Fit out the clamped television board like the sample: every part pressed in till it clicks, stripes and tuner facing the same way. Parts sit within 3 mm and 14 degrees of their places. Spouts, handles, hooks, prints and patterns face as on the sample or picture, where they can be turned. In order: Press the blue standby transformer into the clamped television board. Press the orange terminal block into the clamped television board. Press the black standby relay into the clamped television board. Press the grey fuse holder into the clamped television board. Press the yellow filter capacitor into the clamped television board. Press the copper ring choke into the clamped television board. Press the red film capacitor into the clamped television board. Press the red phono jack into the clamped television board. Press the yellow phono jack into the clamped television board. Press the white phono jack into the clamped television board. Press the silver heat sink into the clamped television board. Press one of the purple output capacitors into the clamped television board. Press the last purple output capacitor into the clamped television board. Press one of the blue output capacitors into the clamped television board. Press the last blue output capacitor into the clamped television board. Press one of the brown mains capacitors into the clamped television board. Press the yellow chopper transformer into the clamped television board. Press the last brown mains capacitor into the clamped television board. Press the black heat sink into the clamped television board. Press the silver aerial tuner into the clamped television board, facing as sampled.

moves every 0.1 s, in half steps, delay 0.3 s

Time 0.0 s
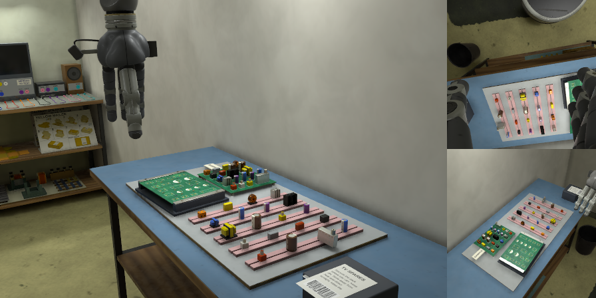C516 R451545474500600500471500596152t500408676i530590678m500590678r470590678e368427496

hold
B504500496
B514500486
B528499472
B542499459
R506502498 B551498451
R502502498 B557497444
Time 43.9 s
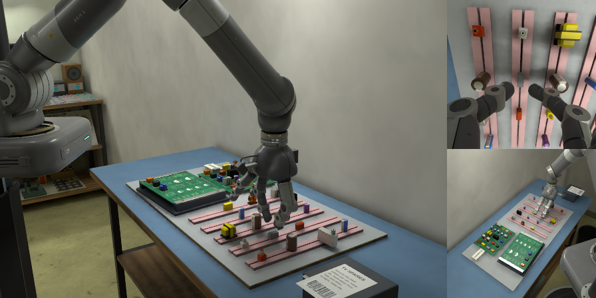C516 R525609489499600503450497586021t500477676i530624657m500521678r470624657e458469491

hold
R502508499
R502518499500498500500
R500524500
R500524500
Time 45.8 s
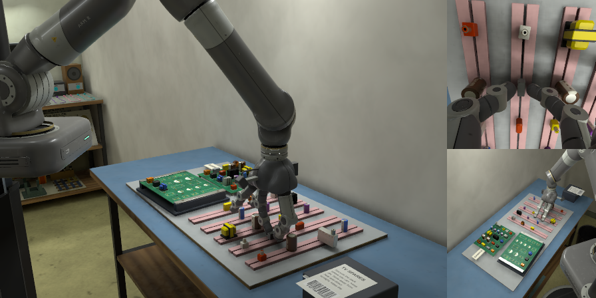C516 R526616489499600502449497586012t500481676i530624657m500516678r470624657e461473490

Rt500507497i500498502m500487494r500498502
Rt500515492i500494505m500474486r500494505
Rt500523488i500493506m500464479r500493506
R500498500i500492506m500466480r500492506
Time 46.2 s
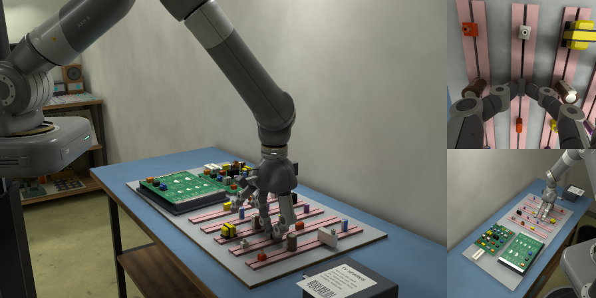C516 R526616489499600502449497586007t500484676i530624657m500514679r470624657e461473490

R500492500i500492506m500465480r500492506
R500480500i500492506r500492506
R497466503i500492505r500492505
R486446517i500492505r500492505
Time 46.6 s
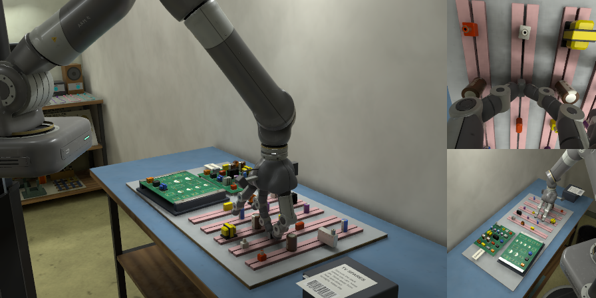C516 R526615489499600502449497586005t500485675i530615665m500513678r470615665e461472490

R474432533i500492505r500492505
R455446553501498502500i500492505r500492505
R439470570i500492504r500491504
R434488580501498502500
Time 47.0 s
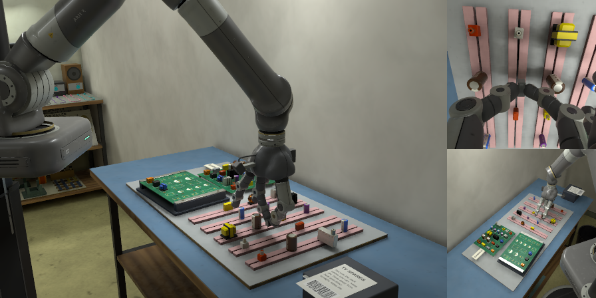C516 R523604493499600502449498586005t500485675i530605671m500513678r470605671e454464492

R432496581i500495502r500495502
R432500581
R432502581502498501500
R432500581
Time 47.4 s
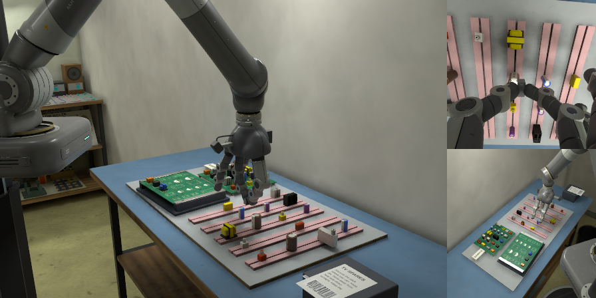C516 R509600509499600503448497585005t500485675i530597675m500513678r470596675e446456500

R432500581e471480544
R432500581501498502500
R432500581
R432500581502498501500
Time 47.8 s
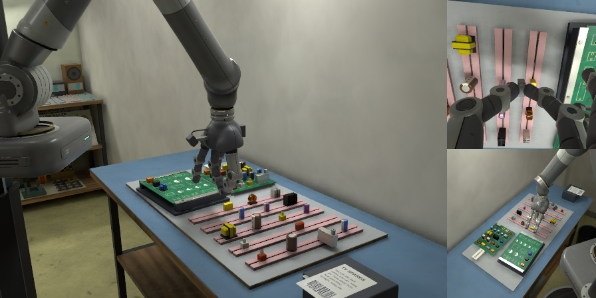C516 R494600527499600504447496585005t500485675i530596676m500513678r470595676e440451509

R432500581502498501500
R434500580
R435500582
R432500581502498501500
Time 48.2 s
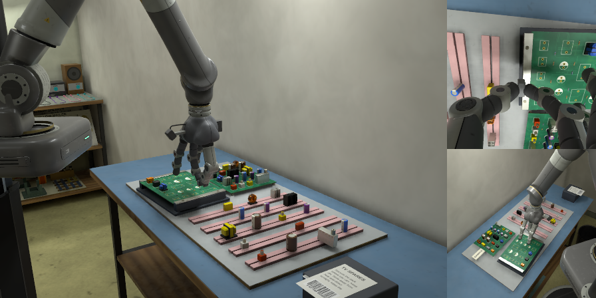C516 R478601545498600504446495584005t500485675i530596676m500513678r470595676e434448517

R432498581
R432498579501498502500
R434500580501498502500
R440508572
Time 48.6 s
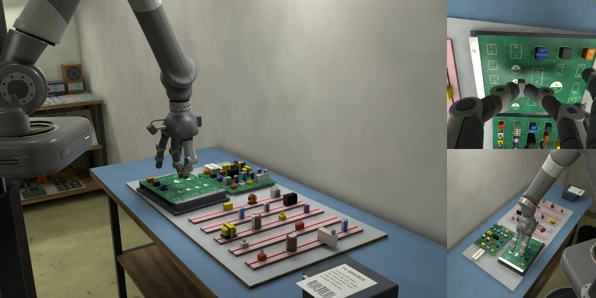C516 R464601563498600505445495584005t500485675i530596676m500513678r470595676e428446526

R449514561
R466518541502498499500
R483522520
R493518506
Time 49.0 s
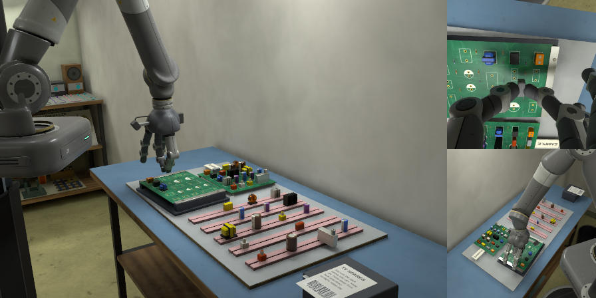C516 R450602579497600505445495583005t500485675i530596676m500513678r470595676e424447535

R498510501
R500506500
hold
hold
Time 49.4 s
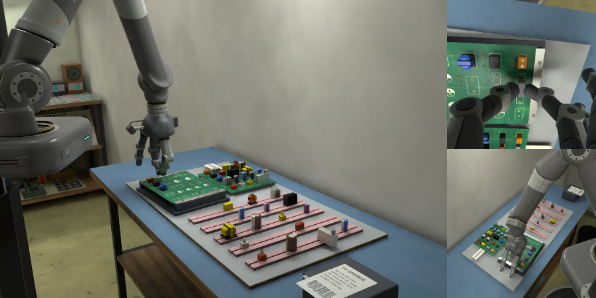C516 R448606582497600505444494583005t500485675i530596676m500513678r470595676e425449539

hold
R500508500501500502500
R500516500
R500514500
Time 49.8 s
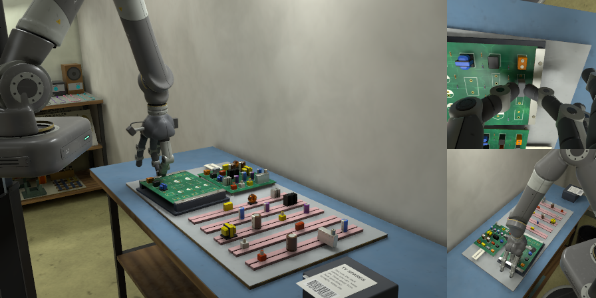C516 R448606582497600505444494583005t500485675i530596676m500513678r470595676e425450539

R500508500e500504508
R499506498e500504508
R500508500e504504505
Re502502501
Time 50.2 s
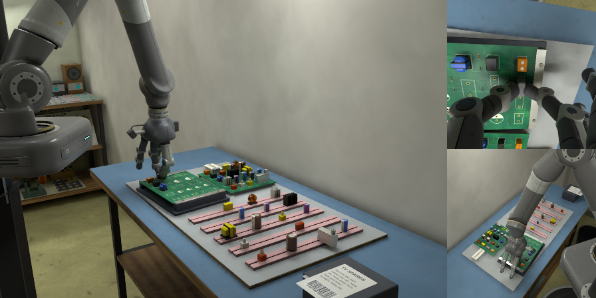C516 R448609582496600505444493583005t500485675i530596676m500513678r470595676e427451541

R500500500502500499500
hold
hold
R500510500
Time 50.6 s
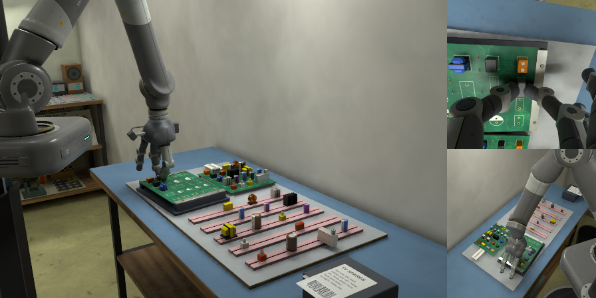C516 R448610582496600506444493583005t500485675i530596676m500513678r470595676e428452541

R499518498
R499524498
R498530499
R498534499
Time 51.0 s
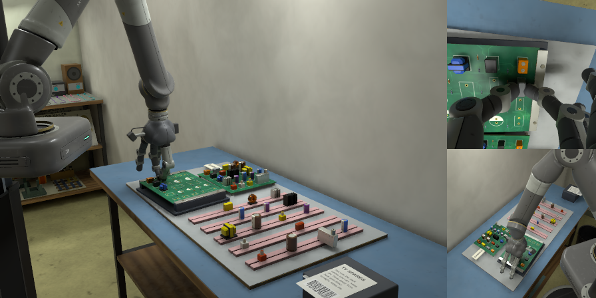C516 R448610582497600506444493583004t500486674i530596676m500513678r470595676e428452541

R496536499
hold
R495532497
R495518497
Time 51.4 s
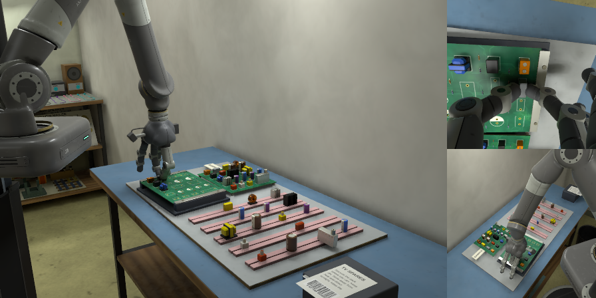C516 R449611582498600506444494583004t500487673i530596676m500515677r470595676e428453542

R496506499
R498504499
R498504499
hold
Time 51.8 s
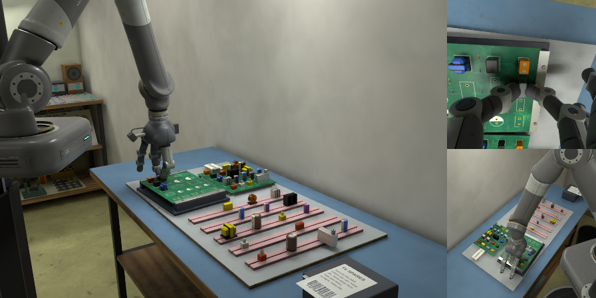C516 R448610582497600506444494583004t500486674i530596676m500514677r470595676e428452542

hold
R499502498t500511496m500481492
R499500498t500501500m500499500
R499498498t500499500m500501500
Rt500498500m500502500
R498500501t500497499m500503499
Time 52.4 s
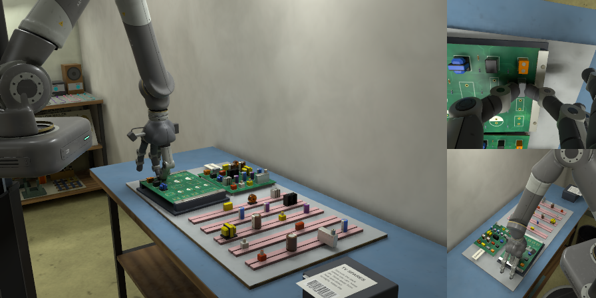C516 R448610582497600506444493583006t500485675i530596676m500514678r470595676e428452541

R498496501
R501484498t500498499
R510472491t500499500
R535470469t500498501i500514493m500502501r500514493
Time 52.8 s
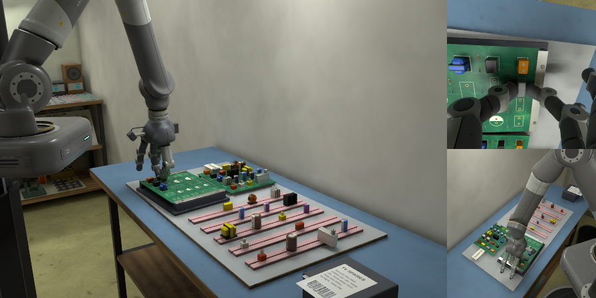C516 R448610582496600506444493583013t500482674i530596676m500518677r470595676e428452541

R557476446498502501500t500497502i500517491r500520489
R571488431498504501500i500516490r500520488e518494461
R578496425t500497501i500514490m500501500r500515489
R578500425498504499500i500513490r500511492
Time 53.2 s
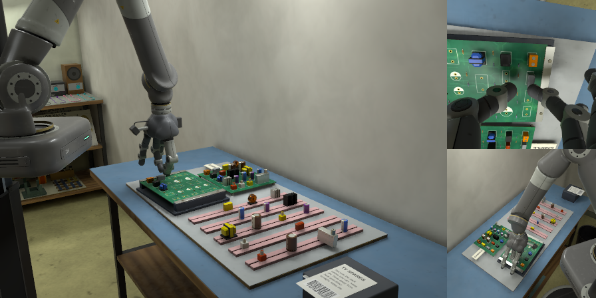C516 R455604575497600506445493583016t500480675i530607670m500519678r470607670e428449533

R580500424r500507494
R578500425498504499500i500505496
R578500425498504499500r500502498
R580500424498504499500
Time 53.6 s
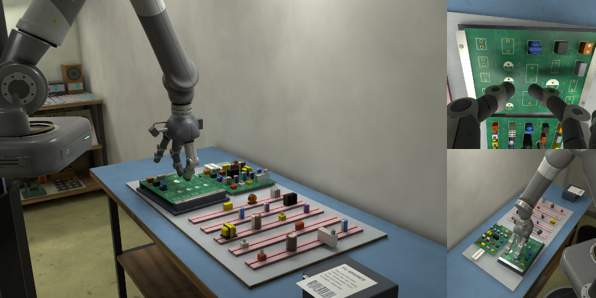C516 R472603559497600505447494584020t500477676i530622659m500520678r470622659e434449524

R578502427
R571506431498502499500
R562512440498504499500
R542518460
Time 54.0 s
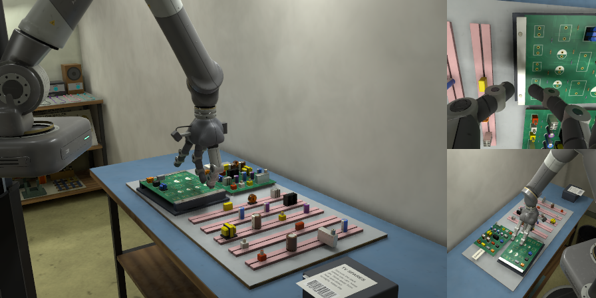C516 R490603542497600504449495586020t500477676i530624657m500520678r470624657e441453516

R523522479
R508518493
R499514498499500498500
hold
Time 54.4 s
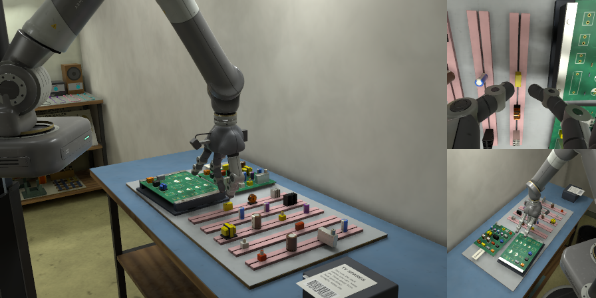C516 R500607533497600503450496587020t500477676i530624657m500520678r470624657e448457511

hold
hold
R501508502500498500500
R501518504
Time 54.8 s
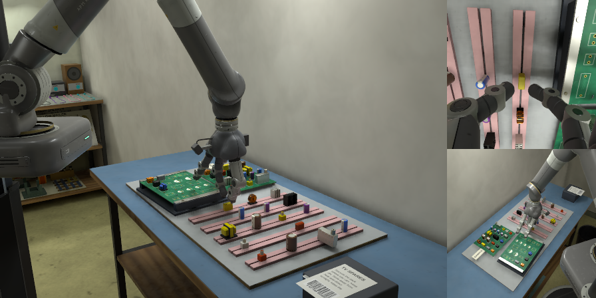C516 R500609532498600503450497587020t500477676i530624657m500520678r470624657e448458512

R501524504500498500500
R501524502
R500520500
R499516498
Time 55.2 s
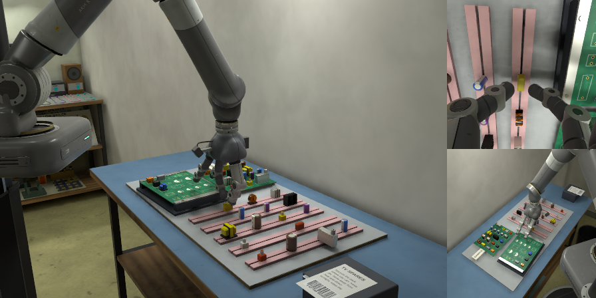C516 R500612533498600503449497586020t500477676i530624657m500520678r470624657e451460512

R502508499
R502504499
hold
hold
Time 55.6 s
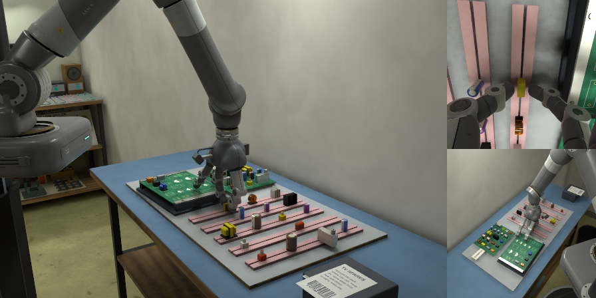C516 R500616533498600503449497586020t500477676i530624657m500520678r470624657e453462513

hold
Rt500505500m500496500
hold
Rt500505500m500496500
Rt500505500m500496500
Rt500505500m500496500
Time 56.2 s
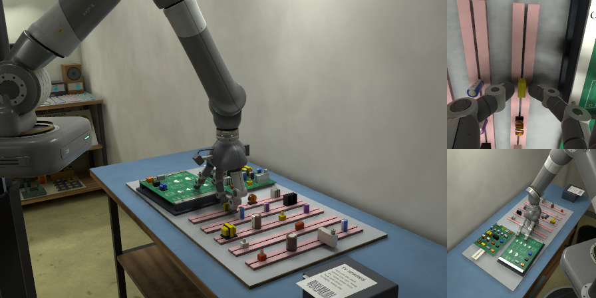C516 R500616533498600503449497586016t500479676i530624657m500519678r470624657e453462513

Rt500505500m500495500
Rt500507497i500499501m500488495r500498502
Rt500516492i500495504m500474487r500494505
Rt500523488i500491507m500464479r500493506
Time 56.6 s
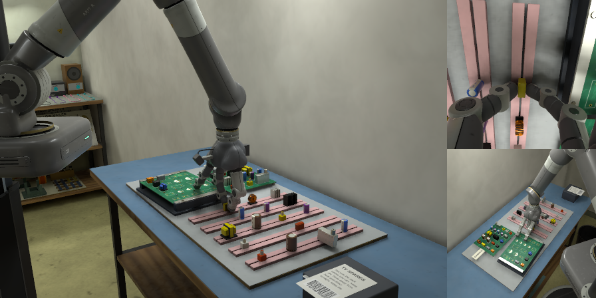C516 R500616533498600503449497586009t500484676i530624657m500516678r470624657e453462513

Ri500492506m500466480r500492506
R498498501t500522489i500492506m500464480r500492506
R500496500i500492506r500492506
R499488498i500492505r500492505e492492507
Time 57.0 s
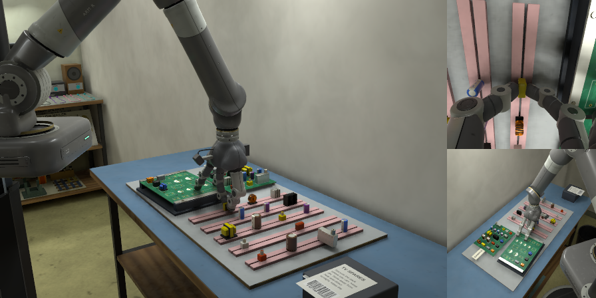C516 R500616533498600503449497586005t500486675i530618662m500514677r470619662e453462513

R500478500i500492505r500492505
R494460508i500492505r500492505
R485440519500498500500i500492505r500492505
R470438538i500492505r500492505
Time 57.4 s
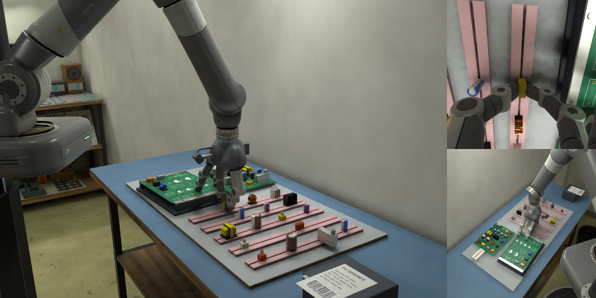C516 R500614533498600503449496586005t500486675i530610668m500514677r470610668e451461513

R451456560501498502500i500493504r500491504
R441478574501498502500
R438492579501498502500
R436498579502498501500
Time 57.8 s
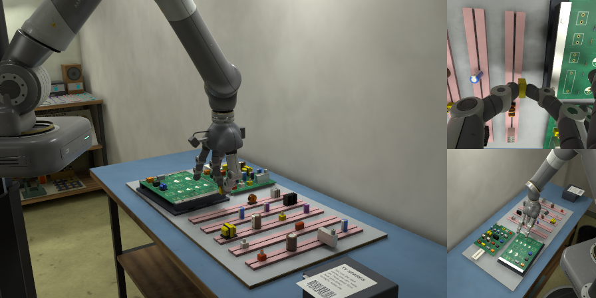C516 R495602539498600504448496585005t500486675i530601674m500514677r470601674e441453515

R436500579502496501500i500499500r500499501
R438500579
R438500579501498502500
R436500581502498501500i500498501
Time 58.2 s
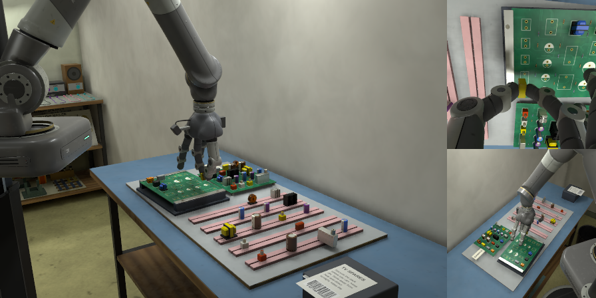C516 R481600557498600504447495585005t500486675i530598675m500514677r470595675e435450523

R436500579502498501500e473500543
R441504574
R450510565501498502500
R464516546
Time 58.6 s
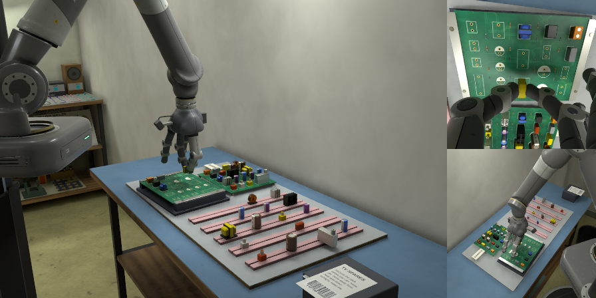C516 R467600574497600505445494584005t500486675i530596676m500514677r470595676e430450532

R480520525502498499500
R490520509
R496514501
R500508500
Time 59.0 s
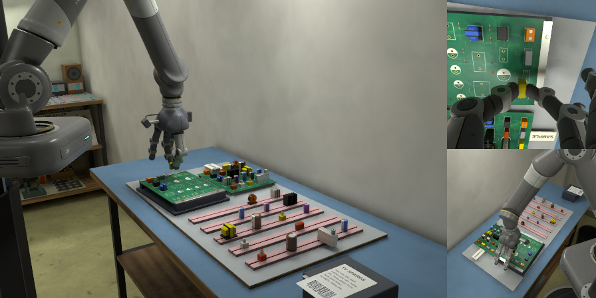C516 R457603587496600505445494583005t500486675i530595677m500514677r470595676e428452540

hold
hold
hold
R502508499
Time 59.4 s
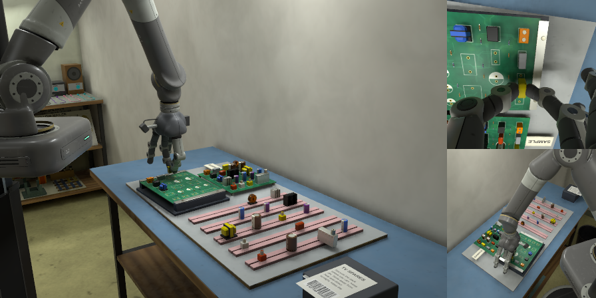C516 R456606588496600506444493583005t500486675i530595677m500514677r470595676e429453541

R502516499501500502500
R500514500
R500508500
R499508498
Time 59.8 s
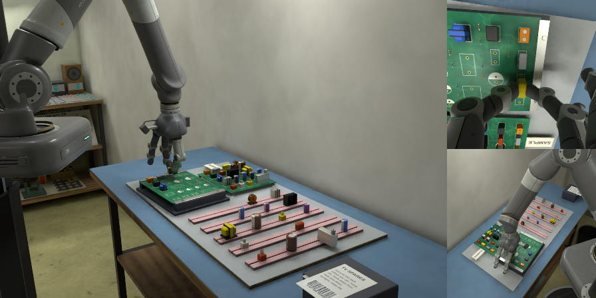C516 R457608588496600506444493583005t500486675i530595677m500514677r470595676e431454542

R499508498
hold
R500500500
hold
